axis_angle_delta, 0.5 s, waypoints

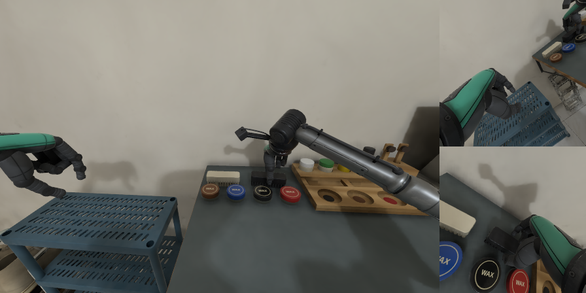R 669 -95 38, 0 -1 -100, 100 -8 0, 30, tips 15 15 124, 15 78 126, 6 44 74, -10 40 66, -21 39 60. L 432 328 159, 23 -15 -96, -95 16 -25, 14, tips 15 -26 124, 15 -68 125, 6 -43 74, -10 -40 66, -21 -39 60. Base. Head 6 10. Camera 205 10 341, 91 10 -40, 10 -99 -3

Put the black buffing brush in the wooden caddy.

right position: 0.0 0.0 -0.1; gripper: 2.1; thumb: 0.0 0.6 0.0; index: 0.0 -0.7 0.0; middle: 0.0 0.0 0.0; ring: 0.0 0.0 0.0; little: 0.0 0.0 0.0
left thumb: 0.0 0.0 0.0; index: 0.0 0.0 0.0; middle: 0.0 0.0 0.0; ring: 0.0 0.0 0.0; little: 0.0 0.0 0.0
